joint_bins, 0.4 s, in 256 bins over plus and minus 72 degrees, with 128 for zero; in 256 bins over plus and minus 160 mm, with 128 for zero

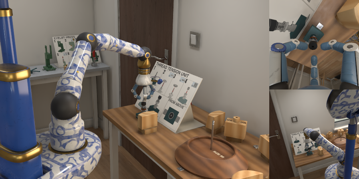R joints -31 49 -52 81 39 69 173, 597 -3 113, 0 0 -100, -95 31 0, 36, tips 0 -26 133, 22 13 133, -23 13 133. Torso joints 487. Base. Camera -723 -926 719, 76 57 -32, 60 -80 0

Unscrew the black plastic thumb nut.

129 131 130 129 130 124 127 64 128 128 128 128 128 128 128 128 128 128 128 128 128
